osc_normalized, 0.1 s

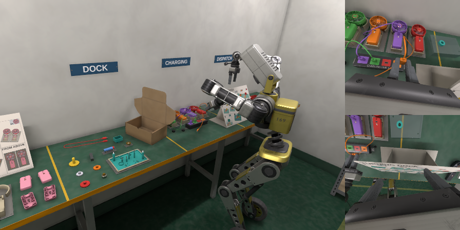R 381 -342 1111, 0 0 -100, 0 -100 0, 110. L 462 -101 922, 69 -28 -67, -38 -93 0, 16. Base. Camera -134 1325 1507, 50 -77 -40, -83 -56 5

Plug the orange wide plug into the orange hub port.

[0.000, 0.000, 0.000, 0.000, 0.000, 0.000, -1.00, 0.027, 0.001, -0.071, -0.012, -0.023, 0.031, 1.00, 0.000, 0.000, 0.000]
